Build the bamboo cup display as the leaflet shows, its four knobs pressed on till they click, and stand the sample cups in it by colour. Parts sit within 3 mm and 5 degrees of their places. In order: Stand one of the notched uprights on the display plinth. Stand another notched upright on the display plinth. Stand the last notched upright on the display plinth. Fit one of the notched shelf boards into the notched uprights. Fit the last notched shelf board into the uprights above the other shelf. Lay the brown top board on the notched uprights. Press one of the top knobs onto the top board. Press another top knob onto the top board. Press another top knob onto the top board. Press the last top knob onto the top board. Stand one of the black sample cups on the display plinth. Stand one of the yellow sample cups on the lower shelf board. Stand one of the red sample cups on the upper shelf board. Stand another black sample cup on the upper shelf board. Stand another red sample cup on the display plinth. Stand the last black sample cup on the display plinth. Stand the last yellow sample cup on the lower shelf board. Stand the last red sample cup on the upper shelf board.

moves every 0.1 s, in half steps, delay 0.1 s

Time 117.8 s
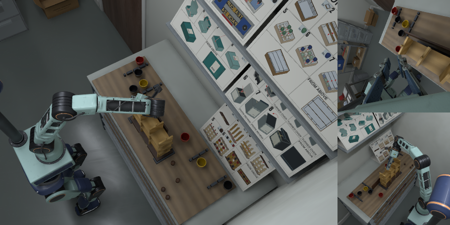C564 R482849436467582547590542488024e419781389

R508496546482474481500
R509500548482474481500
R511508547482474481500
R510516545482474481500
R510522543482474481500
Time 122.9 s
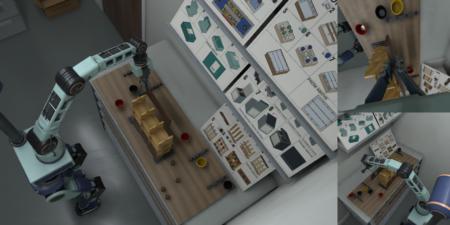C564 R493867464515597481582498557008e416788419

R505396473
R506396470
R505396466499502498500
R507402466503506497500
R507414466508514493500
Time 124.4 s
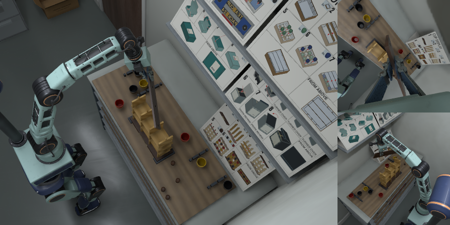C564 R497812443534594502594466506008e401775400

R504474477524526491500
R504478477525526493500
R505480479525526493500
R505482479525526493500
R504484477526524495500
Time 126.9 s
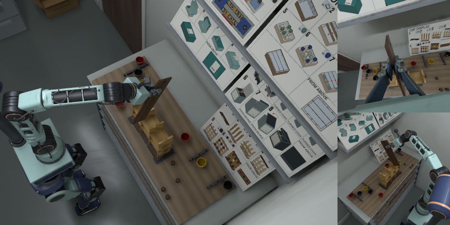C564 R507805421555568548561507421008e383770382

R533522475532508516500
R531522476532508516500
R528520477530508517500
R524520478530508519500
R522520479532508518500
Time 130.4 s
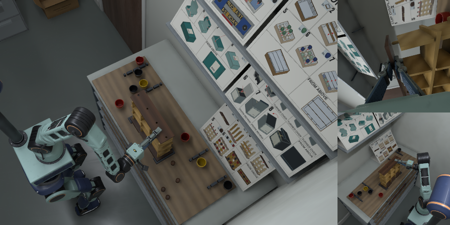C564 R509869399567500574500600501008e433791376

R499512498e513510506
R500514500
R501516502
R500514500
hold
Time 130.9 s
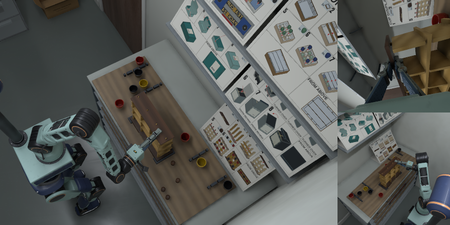C564 R509873399567500574500600501008e437794376

R500502500
hold
hold
R500500500500500500514
hold
hold
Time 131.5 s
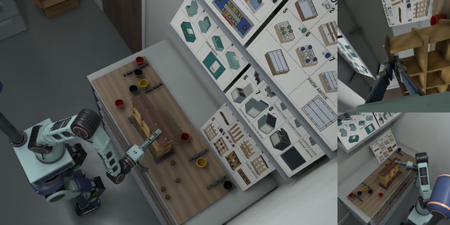C564 R509874399567500574500600500008e437794376

hold
R496500495500500500518
R482500479
R466500461
R456500450
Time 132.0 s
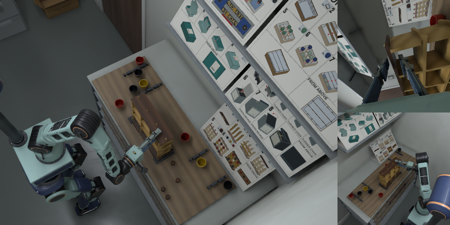C564 R507874398567500574500600500039e437794375

R455502448499500503500
R464506449491498505500
R476510451484494508500
R490516455477490513503
R502520459469490516500
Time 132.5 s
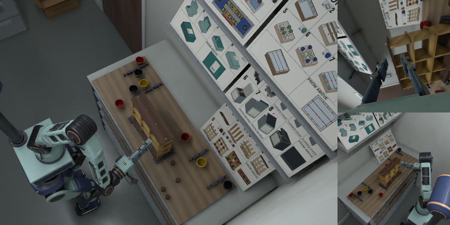C564 R497875384566507574496600494040e433792369

R511522460466490517500
R516522456468490516500e494492517
R519526454468492516500
R523528458466492517500
R525528457466492517500
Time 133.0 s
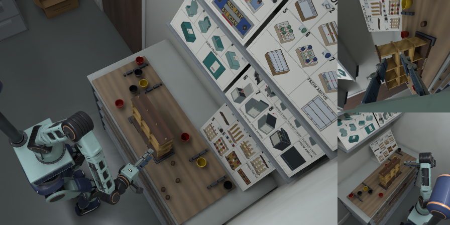C564 R499881371556539574483592464043e431789372

R528528455468492518500
R530530455468492518500
R530532455468492516500
R533532456467492514500
R535534455466492517500
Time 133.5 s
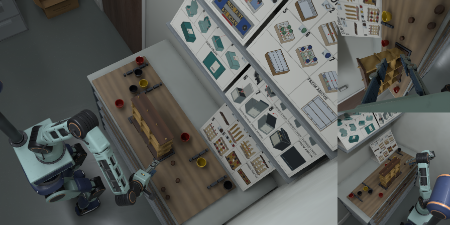C564 R507889359540568561474573437043e435793375

R533534458468490516500
R532534458468492516500
R532536458468492516500e539542524
R532536460467492514500e539546526
R531538463467492514500
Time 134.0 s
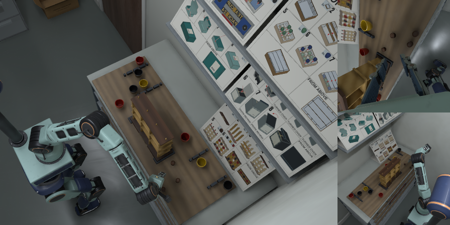C564 R517899345521591537471542414043e448806381

R528538466468492516500
R524538468466490517500
R521538471468490516500
R518538474469492514500
R515538477473494512500
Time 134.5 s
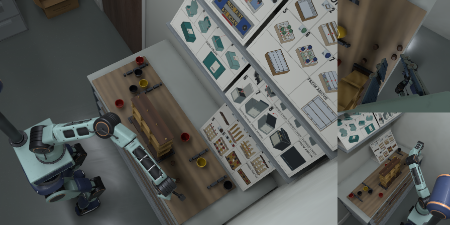C564 R524910336504600509476509403043e457820386

R510522486485496506500
hold
hold
R499500503
hold
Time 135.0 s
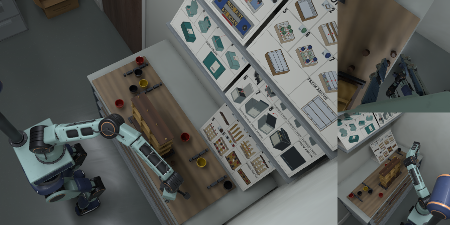C564 R526914334500600499478499402043e458823388

R500506500
R502524499
R504542499499498498500
R502550499
R500552500
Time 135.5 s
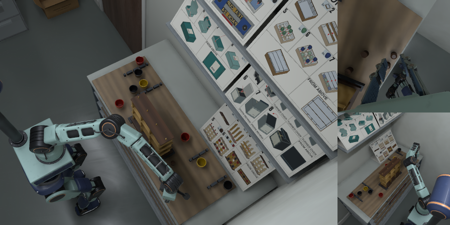C564 R526920334500600499479499402043e460827387

R500542500
R500528500
hold
R500502500
R500500500500500500470
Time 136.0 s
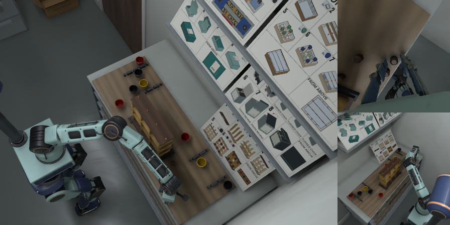C564 R526928334500600499479499402043e461830387

hold
hold
hold
hold
hold
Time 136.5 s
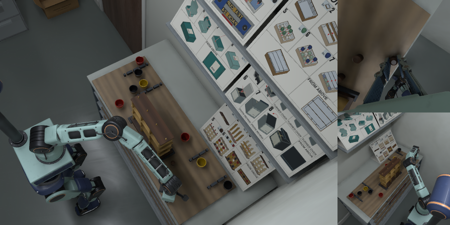C564 R526928334500600499479499402023e461830387

hold
hold
R502474499
R500446500
R491432503502496499500
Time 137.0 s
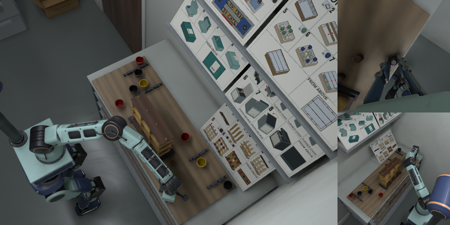C564 R526924334501600499479499402022e460827387

R480434509500492500500
R460434525501480502500
R441434543501470502500e454430549
R437434555501468502500
R441434565499468503500
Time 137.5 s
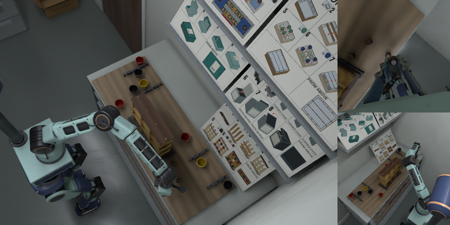C564 R516906341502600499496499400022e449809397

R445436571499470503500
R447438577501472504500
R450440578501472504500
R454442579499474503500
R456444584499474503500
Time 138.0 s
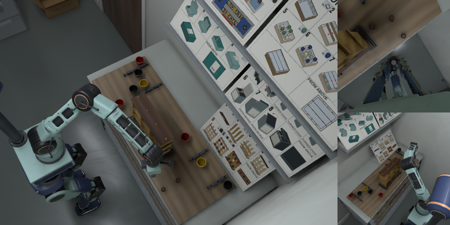C564 R502888361502600499524499403022e428791408

R460444587501474502500
R462446587501476502500
R464450588501476504500
R466452592500476504500
R469452595499476503500
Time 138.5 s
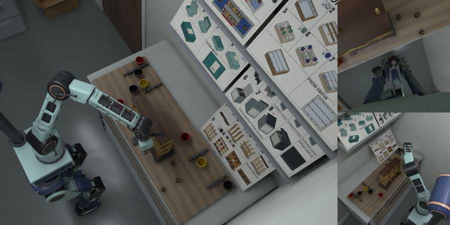C564 R491874385501600499546498411022e407781411

R471454596500474500500e448482502
R473458595501474502500
R477462598501474502500
R480464601501472502500
R483470604501470502500
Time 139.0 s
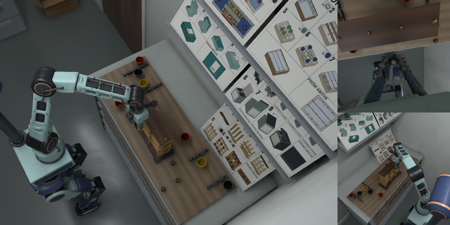C564 R484861412501600498567498425022e396777412

R489478604501470502500
R495488608503466501500
R501496606502466499500
R508508586500474500500
R513514564502480499500
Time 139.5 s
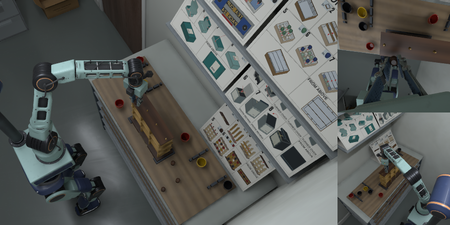C564 R482857441501600498586498449022e397782421

R511512534
R503502509502498499500
hold
hold
R501512502
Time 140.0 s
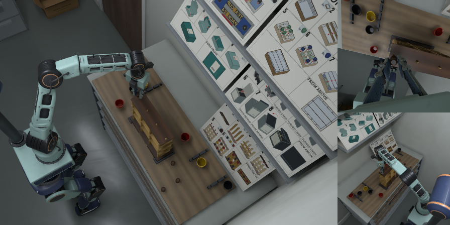C564 R484859448501600499589499454022e399783423

R501522504502500499500
R501522504
R501518502
R500516500
R500514500
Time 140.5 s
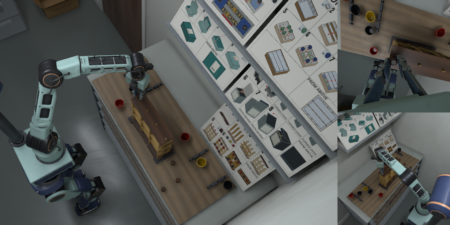C564 R484864448501600500589499454022e399784424

R500512500
R500512500
R500510500
hold
hold
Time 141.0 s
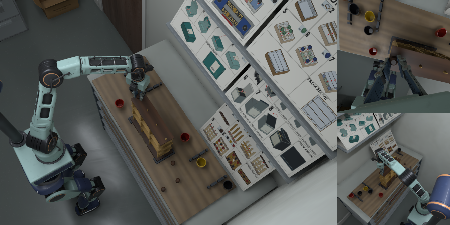C564 R484866448502600500589498454022e399784425

R501504502
R501502502500500500514
R500500500
hold
R500500500
R500496500
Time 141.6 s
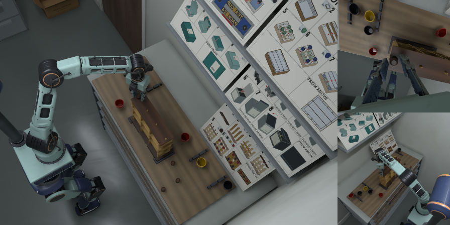C564 R484866449502600500589498454037e399784425

R500474500
R496454495500500500506
R481458471
R465472445
R458492420
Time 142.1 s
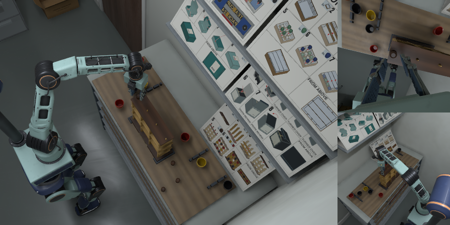C564 R480858443502600500589498454043e395779417

R463508405
R476518400499500503500
R490524399
R506532400
R518536404e512502498
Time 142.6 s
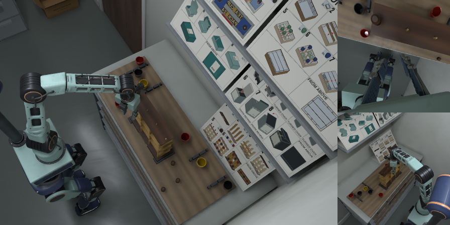C564 R475863415501600500589499454043e390773401

R529540406500500500500
R536542412
R543544414
R549546418
R554548420
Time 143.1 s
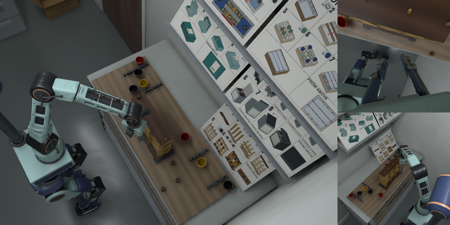C564 R485875390501600500589500455043e403778407

R554550422
R558552425
R559552429
R560554431
R561554433
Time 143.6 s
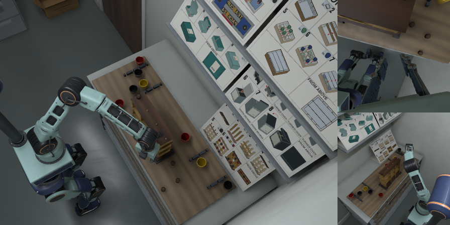C564 R501890369500600500589500455043e427789406

R561556433
R559558434
R557560436
R554562439
R542558446
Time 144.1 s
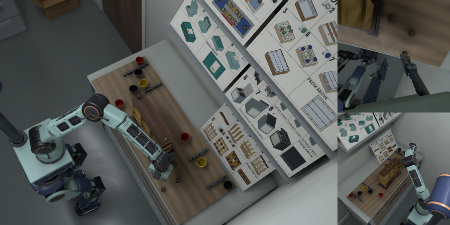C564 R516907351500600500589500455043e447806395

R530548459
R516526479
hold
hold
hold
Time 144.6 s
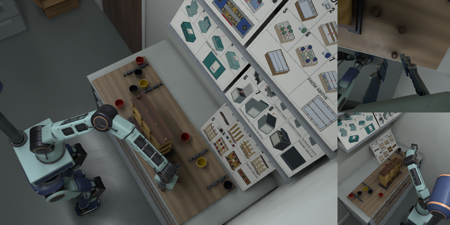C564 R520913345501600500589499455043e452812391

R500500500
hold
R499510498
R500530494
R499548492
R500556496
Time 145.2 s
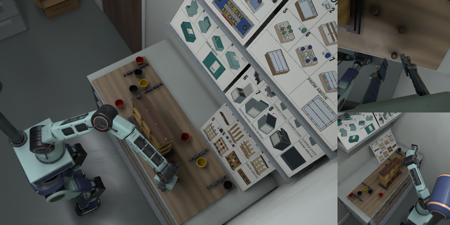C564 R520916344501600500589499455043e453813391

R500550500499500498500
R503538501
R500522500
R500508500
hold
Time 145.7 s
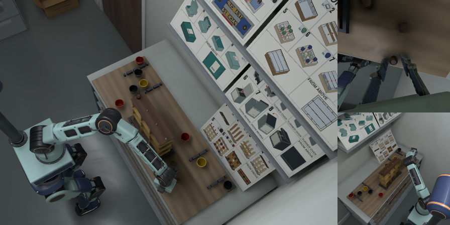C564 R520928344501600499589499454043e456818390

hold
R500500500500500500470
hold
hold
hold
hold
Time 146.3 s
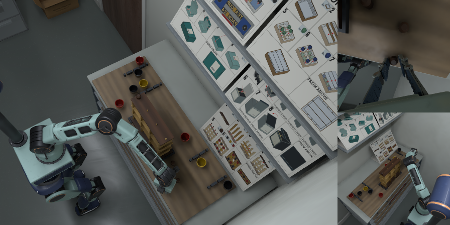C564 R520928344501600500589499454023e456818390

hold
hold
hold
hold
hold
R500474500
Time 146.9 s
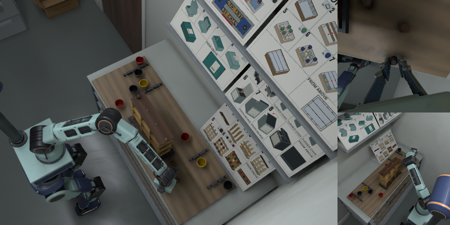C564 R520928344501600499589499454023e456818390

R499446503e487478511
R491430516
R480430533
R465426545
R454424553
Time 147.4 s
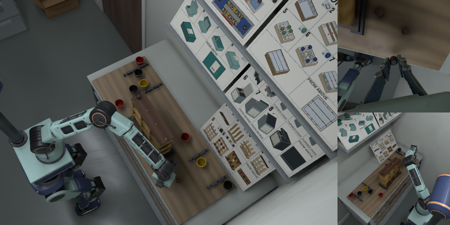C564 R516910350502600499589498454023e447806396

R449426557
R447430558
R443432559
R442434562
R444436563
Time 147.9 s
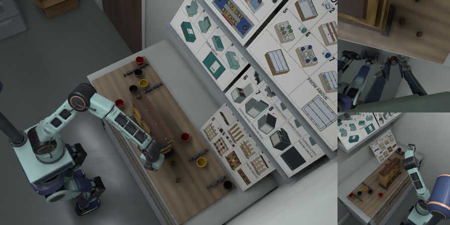C564 R501891366503600499589497455023e426789405

R447438564
R450438567
R452438573
R456442578
R464444582
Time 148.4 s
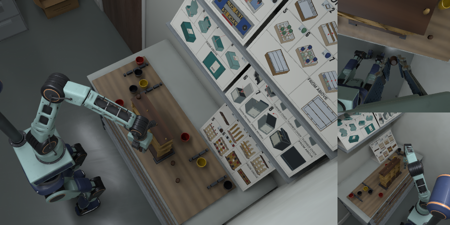C564 R489875384503600499589497454023e408779406

R474448586e457488505
R485452591e473496514
R500458598e492506524
R516466596501500502500e512516538
R533478596e529526551
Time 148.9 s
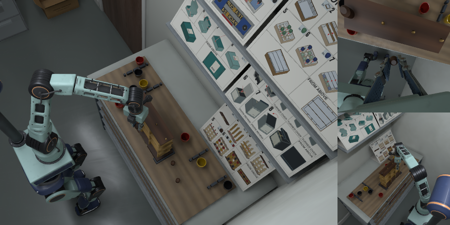C564 R486861412502600499589498454023e398777410

R544486590
R546494573
R540500551
R524500525
R507500506
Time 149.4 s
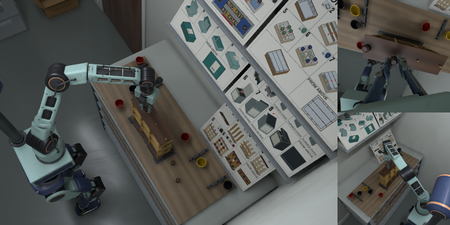C564 R496859429501600499589499454023e407785421

hold
hold
R501512504
R502522506
R502522506
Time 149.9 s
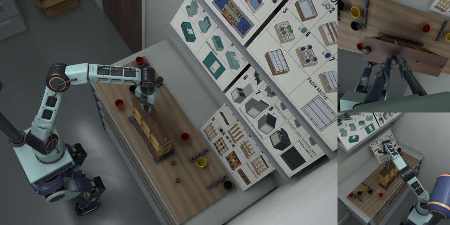C564 R496862429501600500589499454023e407785422

R501518502
R500514500502500499500
R500514500
R500514500
R500514500
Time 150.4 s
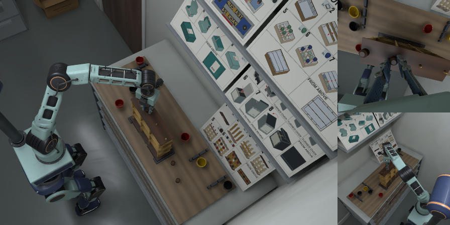C564 R496866430501600501589499454023e408786422

hold
hold
R500504500
R500500500500500500513
R500498500
hold
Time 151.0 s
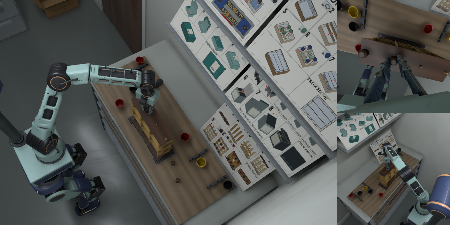C564 R496866430502600501589499454032e407786422

hold
R500496500
R500474500
R496454495500500500506
R480458473
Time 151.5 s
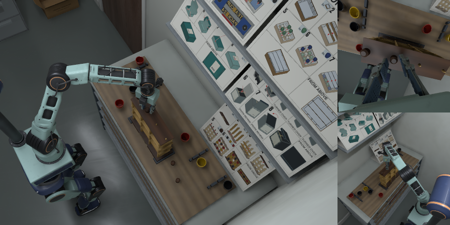C564 R496860429502600501589499454037e407785421

R462474448
R455492425
R460510410
R475526403
R491534401
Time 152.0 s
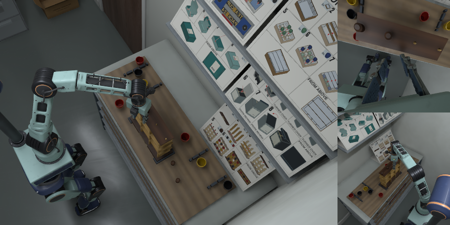C564 R486860409502600501589498454042e398776408

R510540405
R524546410
R538550418
R546554423
R555556429
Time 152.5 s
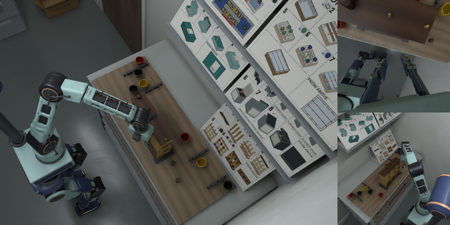C564 R493873384501600501589499454042e411781407

R559558434
R564558438
R569558445
R572560452
R573562456
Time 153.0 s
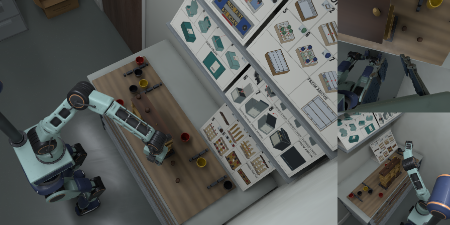C564 R511890367500600500589500454042e435795404

R577560461
R579560466
R581562472
R582562478
R572556486499500496500
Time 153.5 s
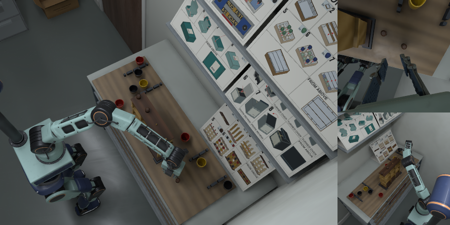C564 R532907358500600501589500454042e454817394

R556544494
R532522501
hold
hold
hold
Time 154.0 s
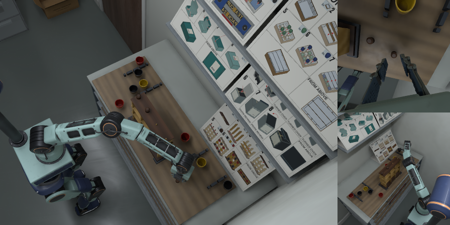C564 R539913357501600500589499454042e459825390

R501500502
hold
R502510499
R501530497
R501548497
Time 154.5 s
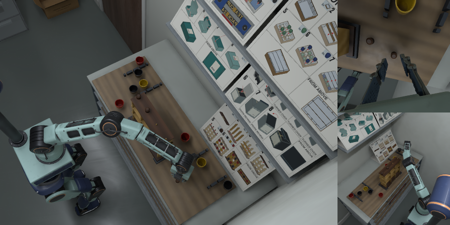C564 R540916356502600500589499454042e460826390

R499556498
R499552498
R500538500e507522508
R500522500
hold
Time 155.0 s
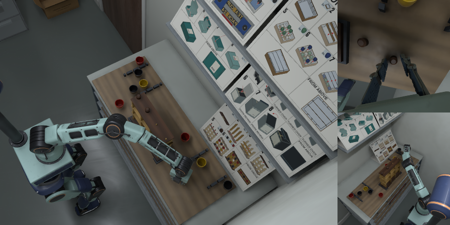C564 R540928356501600500589499454042e462832391

hold
R500500500498500501471
hold
R501500502500500500500
hold
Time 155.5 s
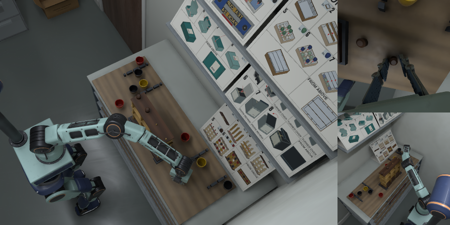C564 R540928356501600499589499454023e462833391

hold
hold
hold
hold
R500474500
